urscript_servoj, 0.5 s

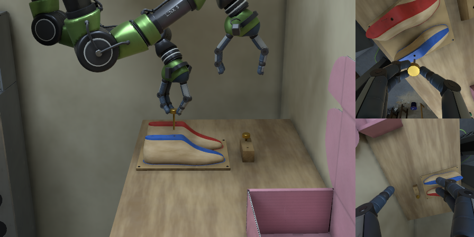R joints 7 9 113 -18 -86 -156, 543 -311 347, 0 0 -100, -81 58 0, 85, tips 0 -52 146, 12 51 147, -12 51 146. L joints -35 5 90 22 -60 153, 440 -91 181, -7 -5 -100, 51 -86 1, 17, tips 0 17 145, 12 -17 146, -12 -17 146. Torso joints 842. Base. Camera -95 -1433 669, 35 87 -34, 92 -38 -2
servoj([0.1187, 0.1578, 1.9793, -0.3158, -1.5058, -2.7209]) # right
rq_move(82) # right
set_thumb([0.000, -0.052, 0.146]) # right
set_index([0.012, 0.051, 0.147]) # right
set_middle([-0.012, 0.051, 0.146]) # right
servoj([-0.6169, 0.0814, 1.5697, 0.3825, -1.0386, 2.6617]) # left
rq_move(220) # left
set_thumb([0.000, 0.017, 0.145]) # left
set_index([0.012, -0.017, 0.146]) # left
set_middle([-0.012, -0.017, 0.146]) # left
set_torso([0.842])
set_base([0.000, 0.000, 0.0000])

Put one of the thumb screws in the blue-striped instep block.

rq_move(83) # right
servoj([-0.6230, 0.0874, 1.5467, 0.3784, -1.0270, 2.6639]) # left
rq_move(250) # left
set_thumb([0.000, 0.004, 0.140]) # left
set_index([0.012, -0.005, 0.141]) # left
set_middle([-0.012, -0.006, 0.142]) # left
set_base([0.000, 0.000, 0.0004])
